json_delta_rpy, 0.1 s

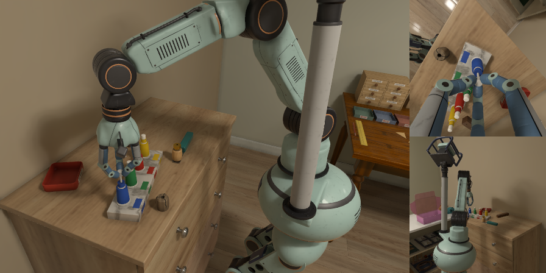R 298 480 131, 3 3 -100, 92 39 4, 6, tips 0 -10 146, 11 6 146, -9 5 146. Base. Camera -140 821 563, 44 -73 -52, -84 -55 6

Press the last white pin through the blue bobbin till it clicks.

{"arm": {"position": {"x": -0.2, "y": 0.3, "z": -4.0}, "grip": 0.16}}
